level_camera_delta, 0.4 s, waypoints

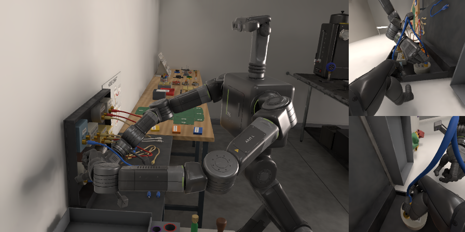R -269 582 1023, -71 70 1, -2 -1 -100, 0, tips 18 39 104, 19 54 106, 7 45 63, -10 43 56, -22 42 51. L -278 487 921, -80 46 38, -30 25 -92, 13, tips 17 -27 107, 17 -67 108, 6 -43 74, -10 -40 66, -21 -39 60. Base. Camera 1513, 1 29 96, 100 -4 0

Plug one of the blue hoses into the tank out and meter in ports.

R498499500500502500500t503518490i504482488m500500500r500500500l500500500 L498501501499499499501t500500500i500500500m500500500r500500499l501500499 B500499499
